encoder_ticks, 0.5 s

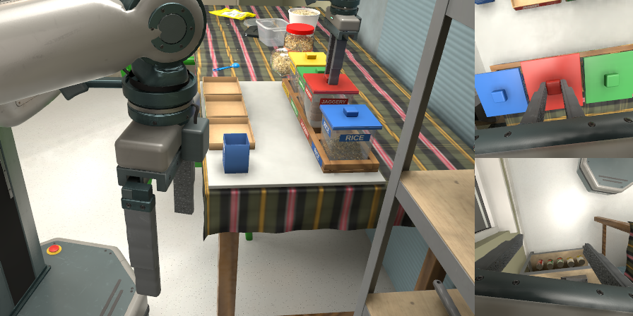R joints 117 65 -103 103 -77 98 -143, 548 -442 245, 0 0 -100, 0 100 0, 128. L joints 103 33 -105 63 -76 90 -136, 751 315 180, -2 0 -100, -27 96 1, 29. Torso joints 596. Base. Camera 682 -825 607, -12 84 -52, 98 17 4
3378,2792,874,3216,1174,3169,421,128,3225,2424,858,2764,1179,3066,499,29,596,0,0,2048

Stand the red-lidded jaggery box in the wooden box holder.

3378,2792,874,3216,1174,3169,421,128,3219,2404,858,2715,1174,3066,471,23,596,0,0,2048
